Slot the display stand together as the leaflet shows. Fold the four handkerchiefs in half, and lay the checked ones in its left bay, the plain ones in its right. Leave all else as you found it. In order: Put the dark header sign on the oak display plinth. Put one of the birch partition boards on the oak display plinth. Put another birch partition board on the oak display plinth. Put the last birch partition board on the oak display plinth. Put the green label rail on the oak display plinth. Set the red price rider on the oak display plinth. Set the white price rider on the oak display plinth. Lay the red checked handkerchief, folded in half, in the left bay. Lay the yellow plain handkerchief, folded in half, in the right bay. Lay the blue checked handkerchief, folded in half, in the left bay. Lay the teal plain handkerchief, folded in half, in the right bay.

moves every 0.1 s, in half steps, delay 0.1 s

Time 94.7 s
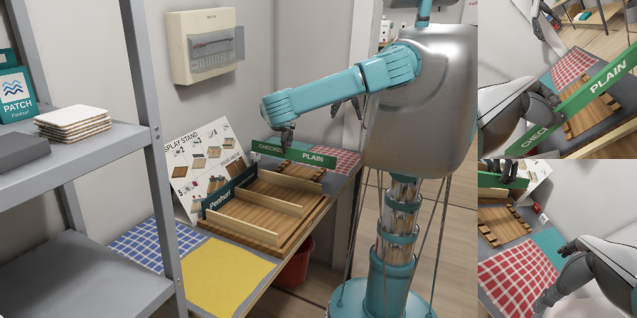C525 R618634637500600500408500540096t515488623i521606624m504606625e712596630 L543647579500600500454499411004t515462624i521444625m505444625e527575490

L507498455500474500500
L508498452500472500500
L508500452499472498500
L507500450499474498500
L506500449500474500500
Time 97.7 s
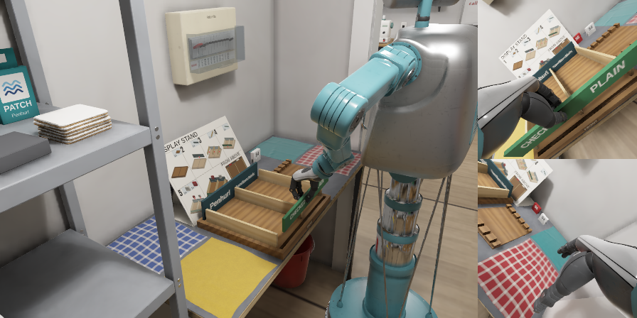C525 R618634637500600500408500540096t515488623i521606624m504606625e712596630 L548658500502600508582503443004t515463624i521444625m504444625e550562431

L498532501
L498520501
L500512500
L500506500
hold
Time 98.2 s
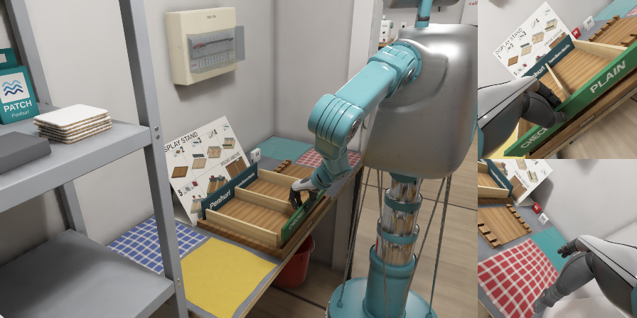C525 R618634637500600500408500540096t515488623i521606624m504606625e712596630 L548665500502600508582503442004t515463624i521444625m504444625e550567432

hold
L498500501
L498502501
L498506501
L498508501
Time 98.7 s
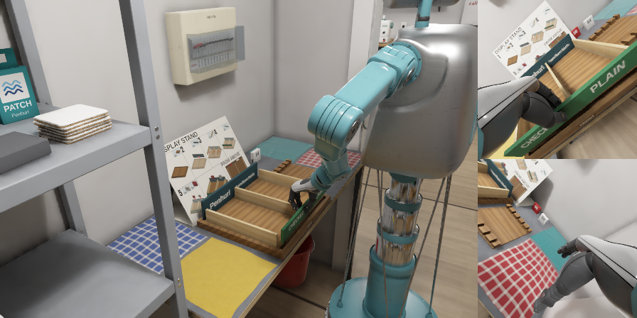C525 R618634637500600500408500540096t515488623i521606624m504606625e712596630 L547665500502600508582503442004t515463624i521444625m504444625e550567433

L496508501498500501500
L496508501
L498508501
L500508500
L500508500
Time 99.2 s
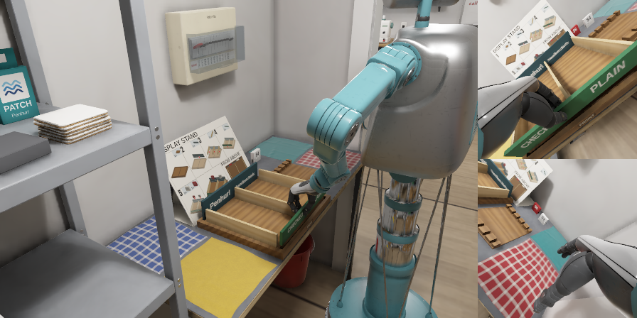C525 R618634637500600500408500540096t515488623i521606624m504606625e712596630 L547668500502600507582503442004t515463624i521444625m504444625e550569434

L500506500
L500504500
L500502500
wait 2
L500500500
L500502500
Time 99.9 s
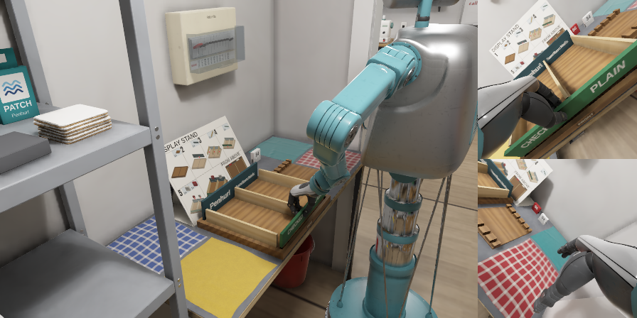C525 R618634637500600500408500540096t515488623i521606624m504606625e712596630 L547669500502600507582503442004t515463624i521444625m504444625e550570434

L500504500
L500506500
L500506500
L500506500
L500506500
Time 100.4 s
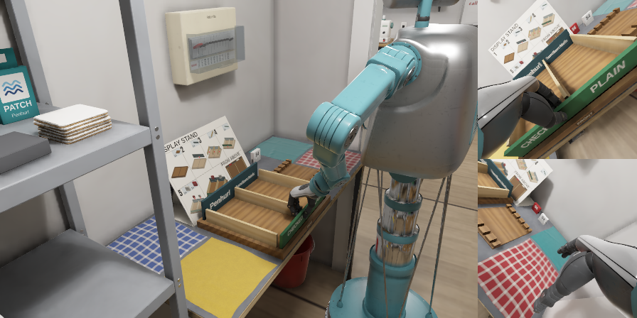C525 R618634637500600500408500540096t515488623i521606624m504606625e712596630 L547671500501600507582503442004t515463624i521444625m504444625e550571434

L500506500
L500506500
L500506500
L500506500
L500506500
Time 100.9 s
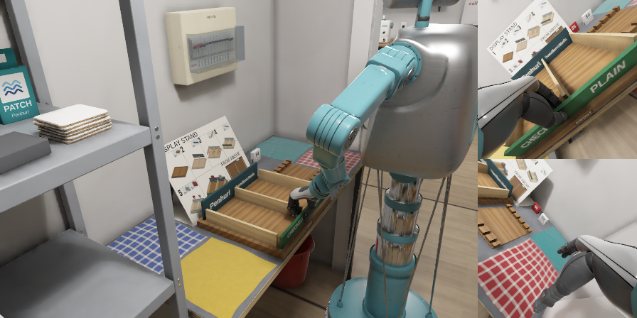C525 R618634637500600500408500540096t515488623i521606624m504606625e712596630 L547672500502600507582503442004t515463624i521444625m504444625e550573435

L500506500
L500506500e494502507
L500506500
L498504501
L502506499
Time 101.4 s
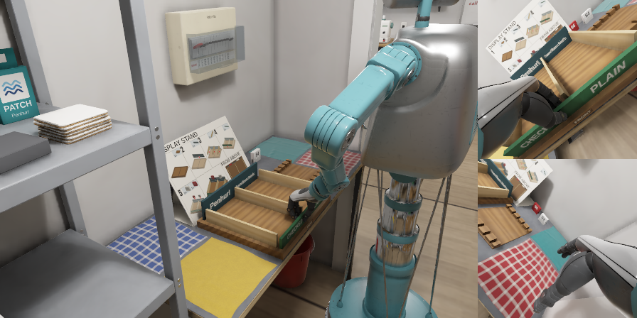C525 R618634637500600500408500540096t515488623i521606624m504606625e712596630 L547674500501600507582503442004t515463624i521444625m504444625e549573436

L500508500
L500500500
hold
hold
L500500500
hold
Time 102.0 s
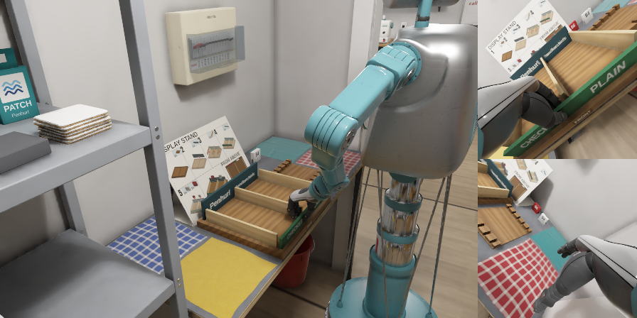C525 R618634637500600500408500540096t515488623i521606624m504606625e712596630 L547674500502600507582503442004t515463624i521444625m504444625e549573436

hold
Lt501488496i500508497m500504498
Lt500497499i500502499m500501499
Lt500501500i500499500m500499500
Lt500501500i500499500m500499500
Lt500502500i500498500m500498500
Lt500502500i500498500m500498500
Lt500505500i500495500m500495500
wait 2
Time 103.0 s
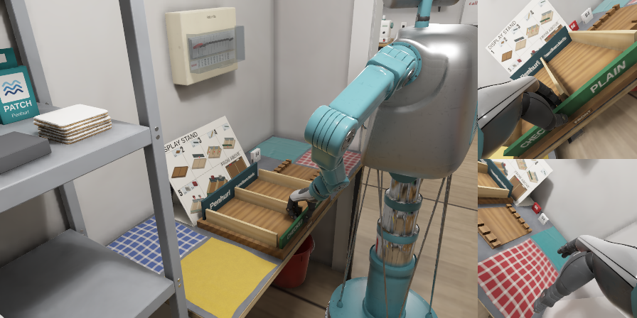C525 R618634637500600500408500540096t515488623i521606624m504606625e712596630 L546674500502600507582503442016t515469624i521438625m504438625e549573436

hold
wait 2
R499500496500498500500 L500496500
R495502491500494500500 L500492500
R490504485500490500500 L500482500
R485508478503486501500 L500474500
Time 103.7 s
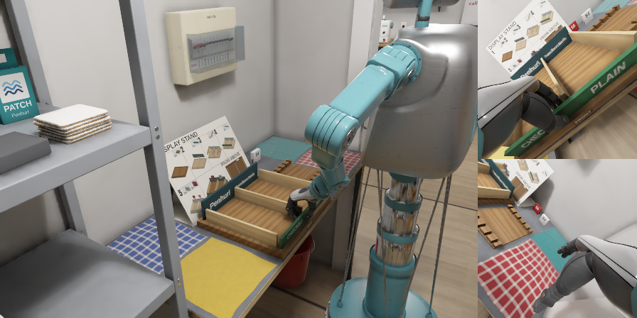C525 R617634636500600500407500537096t515488623i521606624m504606625e711597630 L547672500502600507582503442018t515470624i521437626m504437625e549572435

R480510469503480501500 L500464500
R477510462503474501500 L500456500
R473512457503472501500 L496450501
R470514454503470501500 L491448503
R469514452503468501500 L479452506498496501500
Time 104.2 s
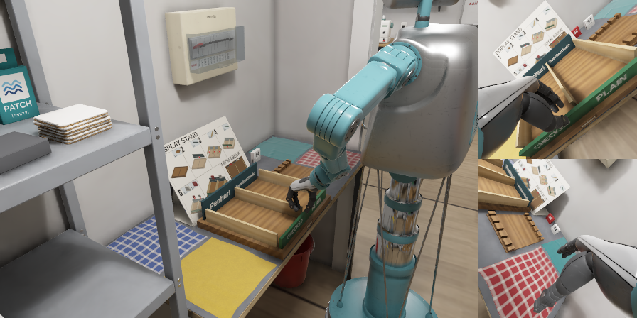C525 R611637626499600503401499517096t515488623i521606624m504606625e706601630 L546661501502600507582503443018t515470624i521437626m504437625e550563432

R469514452503468501500 L466462511498494501500
R471514451503468501500 L454474515498492501500
R469514452501468502500 L450482514498488501500
R469514452501468502500 L446488516498488501500
R469514452503468501500 L446492516500490500500
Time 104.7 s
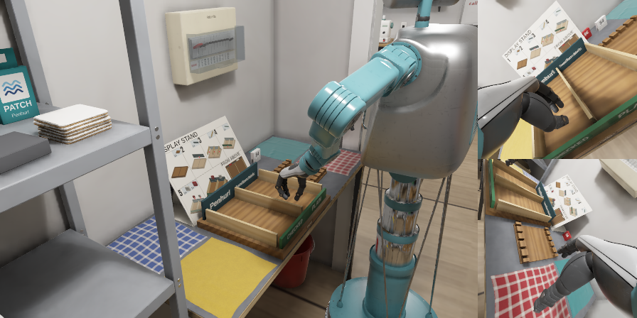C525 R603641613497600504401498486096t515488623i521606624m504606625e696606630 L535653504501600505586502449018t515470624i521437626m504437625e549560432

R471514451503468501500 L446492516500490500500
R469512452503468501500 L446492516498490501500
R469514452503468501500 L446490516498490501500
R469514452503468501500 L446490516498488501500
R471514451503468501500 L446492516498488501500
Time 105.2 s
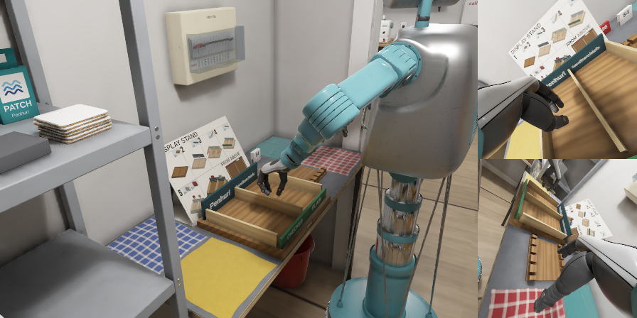C525 R594645600495600506410498457096t515488623i521606624m504606625e684611629 L521651508500600504590501457018t515470624i521437626m504437625e546563435

R471514451501468502500 L447492518498490501500
R469514452501468502500 L446492516498490501500
R469514452503468501500 L446490516498490501500
R469514452503468501500 L446490516498490501500
R471514451503468501500 L446492516498490501500
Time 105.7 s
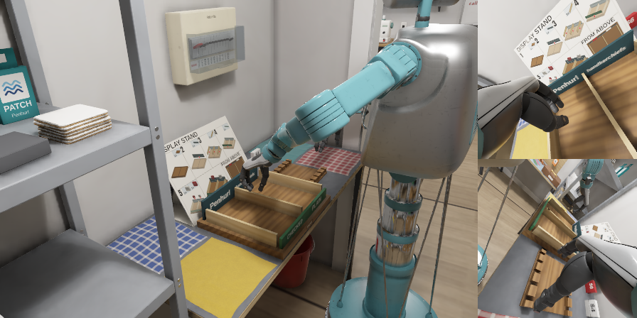C525 R586649587492599506426498432096t515488623i521606624m504606625e670613627 L506648512500600502594501466018t515470624i521437626m504437625e543567440

R471512451503468501500 L446492516498490501500
R470512454503470501500 L448490515498490501500e482508526
R472512455503470501500 L450492514498490501500e482506526
R474512459501474502500 L454492513498492501500
R479510467501478502500 L464494511498492501500
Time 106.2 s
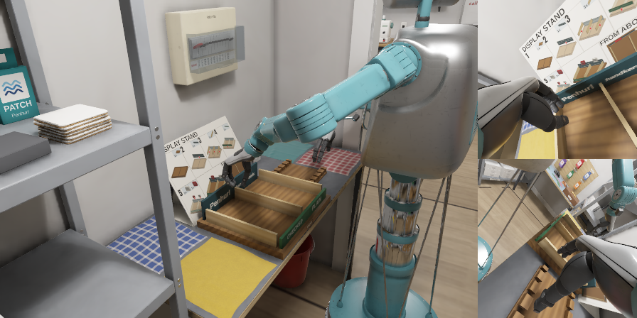C525 R578652574489599506449500414096t515488623i521606624m504606625e656614623 L492646516500600500597500475018t515470624i521437626m504437625e538569447

R484508474501482502500 L471494509500494500500
R489504483503488501500 L481496507500496500500
R494502489500494500500 L488498502
hold
R499500498500500500500 L498500501
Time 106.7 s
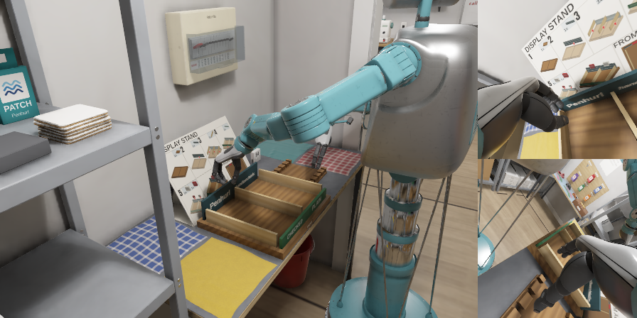C525 R575654569487599505460500408096t515488623i521606624m504606625e651614621 L486645518500600500598500479018t515470624i521437626m504437625e537571449

hold
hold
B500499499
B501493491
B502481476
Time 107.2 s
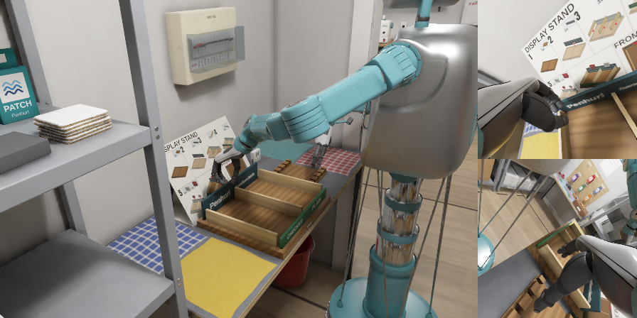C525 R576654570488599506459500409096t515488623i521606624m504606625e652614621 L486645520500600500598500478018t515470624i521437626m504437625e537571452

B503467460
B503456447
B503449439
B503446435
B503447436
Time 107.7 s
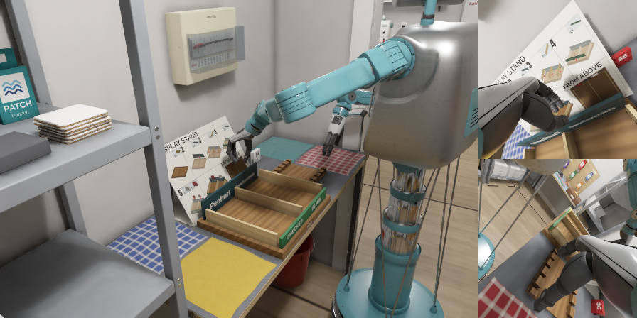C525 R600654603489599508441500419096t515488623i521606624m504606625e686614637 L503645573500600500591500458018t515470624i521437626m504437625e537571495

B503452441
B503461451
B502473465
B501486482
hold
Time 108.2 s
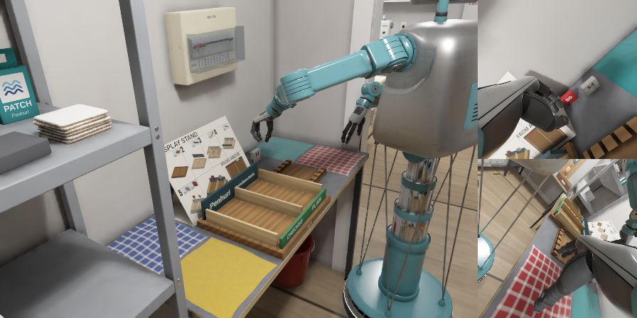C525 R624654625490599510428500430096t515488623i521606624m504606625e714614644 L523645611500600499583500444018t515470624i521437626m504437625e544571528

hold
hold
hold
hold
hold
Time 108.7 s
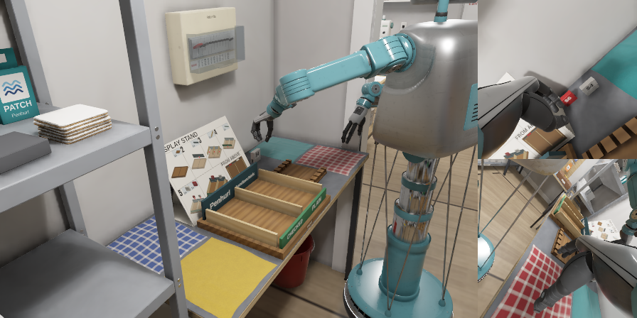C525 R624654624490599510429500430096t515488623i521606624m504606625e714614644 L523645610500600500583500444018t515470624i521437626m504437625e544571527

hold
L496502501t500502500i500498500m500497500
L492506507t500508500i500492500m500492500
L481512513m500492500
L473518519
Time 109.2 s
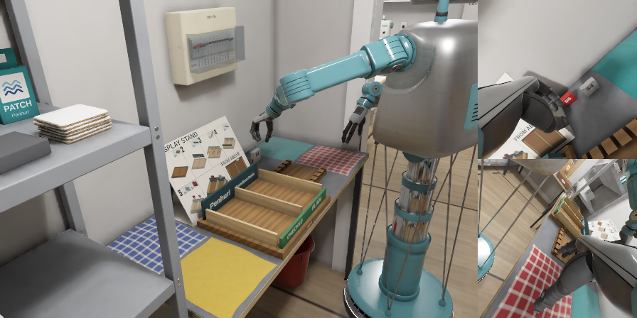C525 R624654624490599510429500430096t515488623i521606624m504606625e714614644 L521647612500600500583500444030t515475624i521431626m504431625e544572529

L465522521
L462524525i500499500
L460524525
L461526527
L461526527
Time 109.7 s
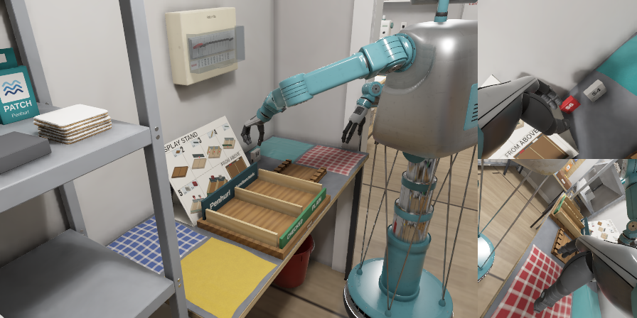C525 R624654624490599510429500430096t515488623i521606624m504606625e714614644 L511653618500600500583500444034t514478624i521429626m504429625e545577538

L460526525
L462528523
L463532522
L469536520
L474542516
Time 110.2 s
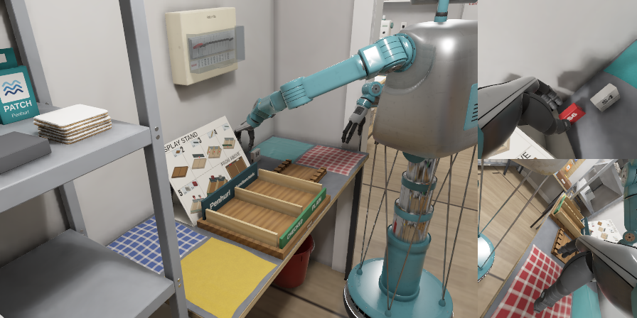C525 R624654624490599510429500430096t515488623i521606624m504606625e714614644 L501662624500600500583499444034t514478624i521429626m504429625e548582550

L483546511
L489546504
L493540503
L494534502
L498528501
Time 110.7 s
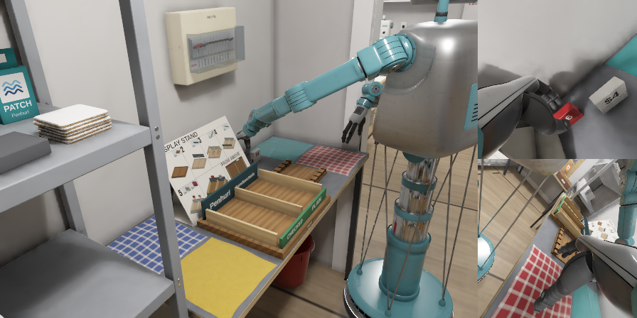C525 R624654624490599510429500430096t515488623i521606624m504606625e714614644 L498673626500600500583500444034t514478624i521429626m504429625e553589560

L497522499
L497514499
L498508501
hold
L501502502
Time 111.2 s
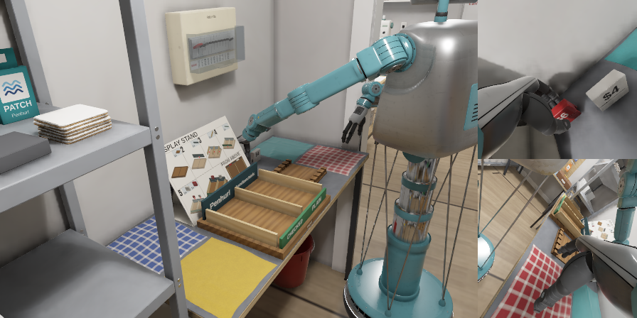C525 R624654624490599510429500430096t515488623i521606624m504606625e714614644 L497676626500600500583500444034t514478624i521429626m504429625e556591563

hold
L500500500
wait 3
L499500498
hold
hold
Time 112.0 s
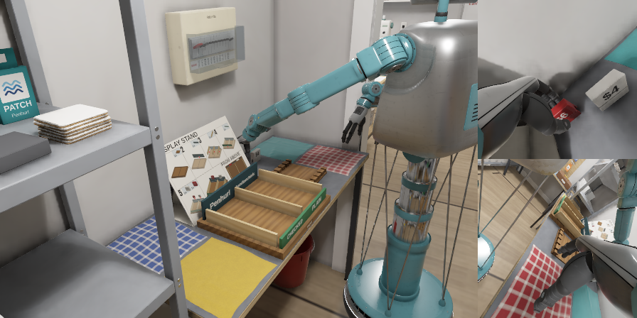C525 R624654624490599510429500430096t515488623i521606624m504606625e714614644 L497676626500600500583500444034t514478624i521429626m504429625e556591563

hold
Lt501495500i500506500m500504500
hold
Lt500495500i500506500m500504500
Lt500496500i500506500m500504500
Lt500496500i500506500m500504500
Lt500496500i500506500m500504500
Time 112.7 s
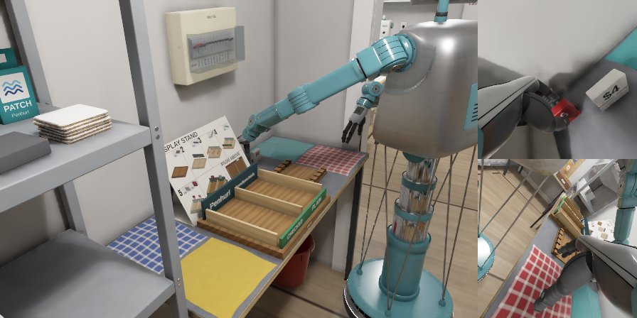C525 R624654624490599510429500430096t515488623i521606624m504606625e714614644 L497676626500600500583500444021t515471624i521437626m504434625e556591563

Lt500496500i500507500m500505500
Lt500501500i500501499m500505500
Lm500505500
Lt501496499i500505499m500499500
Lt501490498i500508499m500499500
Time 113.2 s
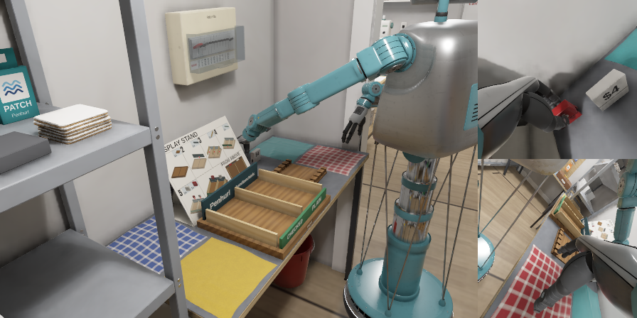C525 R624654624490599510429500430096t515488623i521606624m504606625e714614644 L497676626500600500583500444017t515472625i521440625m504440626e556591563

Lt501487497i500510498m500501499
Lt501486497i499510497m500503499
hold
hold
hold
L500496500
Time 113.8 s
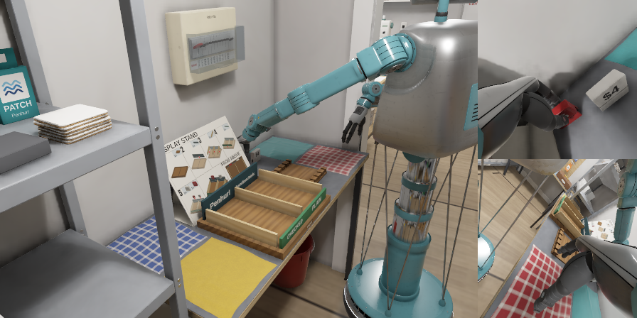C525 R624654624490599510429500430096t515488623i521606624m504606625e714614644 L497676626500600500583500444015t515470625i521441626m504439625e556591563

L500486500
L502472499
L504458499e472470466
L509442497
L518434491
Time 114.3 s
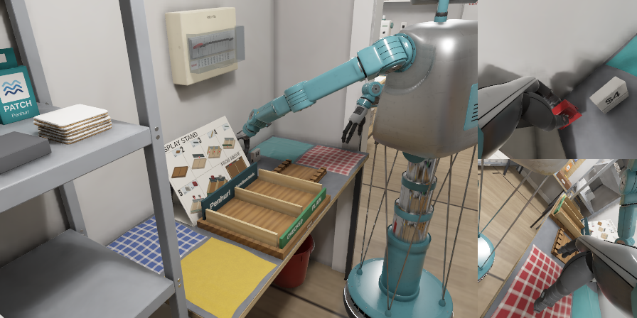C525 R624654624490599510429500430096t515488623i521606624m504606625e714614644 L498668626500600500583500444015t515470625i521441626m504439625e550585556

L535436480
L552442468
L563448462
L566454458
L564456455
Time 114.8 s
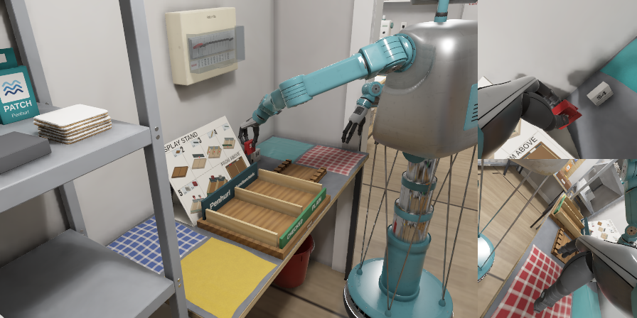C525 R624654624490599510429500430096t515488623i521606624m504606625e714614644 L511652617499600500583501444015t514470625i521441626m504439625e545576537

L560458450
L543462437i500511496
L520470427
L492480420
L470492419
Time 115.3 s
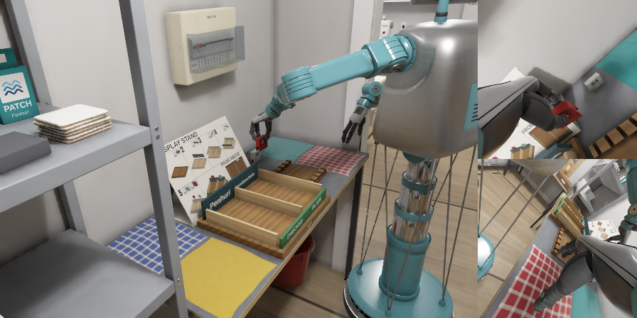C525 R624654624490599510429500430096t515488623i521606624m504606625e714614644 L519643600499600500583501444015t514470625i522442626m504439625e545565518

L458496422
L454498423
L452498422
L452498422
L452498424
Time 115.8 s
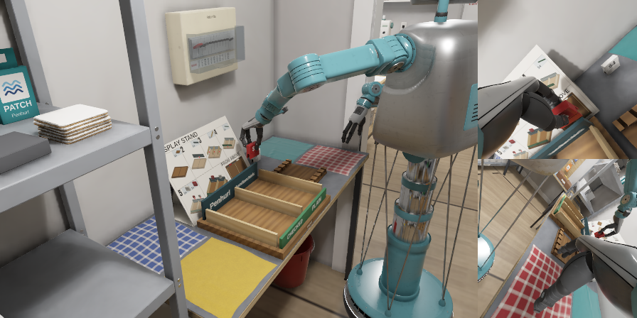C525 R624654624490599510429500430096t515488623i521606624m504606625e714614644 L507642578500600500583500444015t514470625i522442626m504439625e549555507

L454500423
L454498423t503488496m500502499
L454498423
L452498422
L452498424
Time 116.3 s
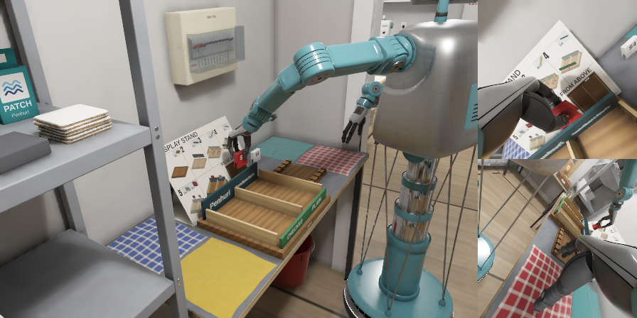C525 R624654624490599510429500430096t515488623i521606624m504606625e714614644 L495642558500600500583500444015t515470624i522442626m504439625e551548501

L457498431e504490494
L462498437e505500492
L462498439e504508492
L462502437e502518493
L461508442
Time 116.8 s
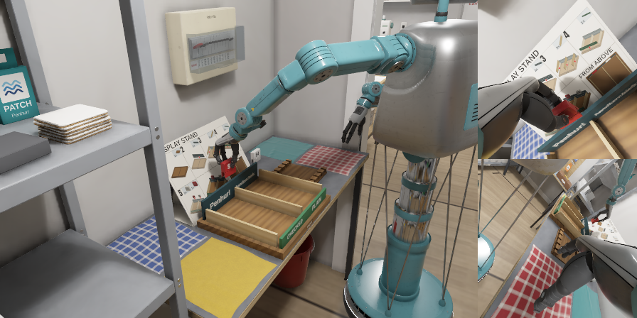C525 R624654624490599510429500430096t515488623i521606624m504606625e714614644 L484642540500600500583500445015t515470624i522442626m504439625e553549499

L466520455
L471526468
L478530481
L483526489
L491518493
